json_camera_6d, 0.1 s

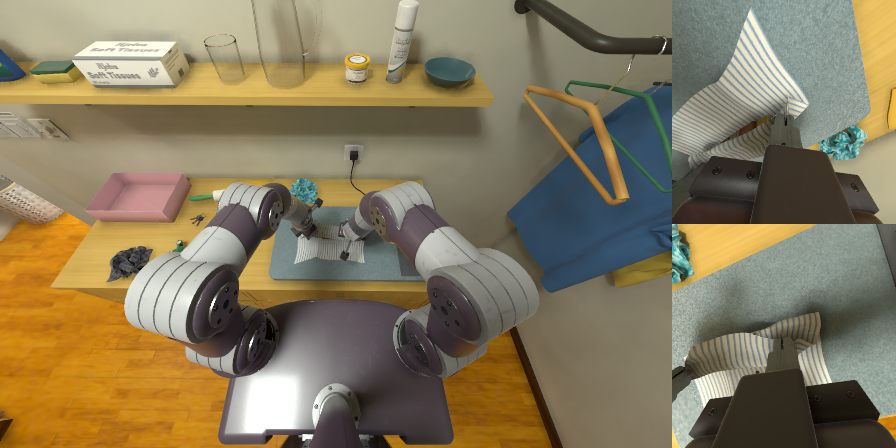R 59 39 872, 0 12 99, 98 17 -2, 2. L -113 32 876, -1 29 96, -68 -70 21, 2. Base. Head 0 57. Camera 1725, 0 -54 -84
{"right": {"position": [0.059, 0.039, 0.872], "rotation": [0.173, -0.978, 0.118, 0.985, 0.171, -0.023], "gripper": 0.002}, "left": {"position": [-0.113, 0.032, 0.876], "rotation": [-0.734, 0.647, -0.208, -0.679, -0.704, 0.209], "gripper": 0.002}, "base": [0.000, 0.000, 0.000], "head": [0.001, 1.000]}

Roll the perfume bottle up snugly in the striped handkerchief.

{"right": {"position": [0.057, 0.033, 0.860], "rotation": [0.169, -0.979, 0.118, 0.986, 0.167, -0.031], "gripper": 0.001}, "left": {"position": [-0.112, 0.025, 0.862], "rotation": [-0.735, 0.645, -0.209, -0.678, -0.704, 0.211], "gripper": 0.001}, "base": [0.000, 0.000, 0.000], "head": [0.001, 1.000]}
